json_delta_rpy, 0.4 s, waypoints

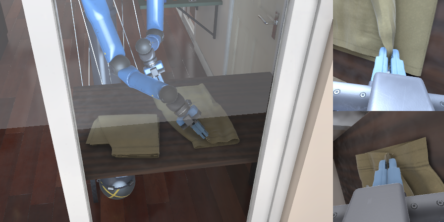R 736 -224 39, 71 20 -68, -49 -56 -67, 5. L 348 -45 34, 40 13 -91, -61 -70 -37, 8. Base. Camera 1423 -1279 1037, -53 62 -58, 76 65 0

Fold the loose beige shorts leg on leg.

{"right": {"position": {"x": 0.3, "y": 0.3, "z": 0.1}, "rotation": {"roll": -0.8, "pitch": 1.0, "yaw": 0.0}, "grip": 0.21}, "left": {"position": {"x": -0.1, "y": 0.2, "z": 0.1}, "rotation": {"roll": -0.2, "pitch": 0.6, "yaw": 0.5}, "grip": 0.52}, "base": {"forward": 0.5, "left": 0.6, "turn_left": 0.0}}
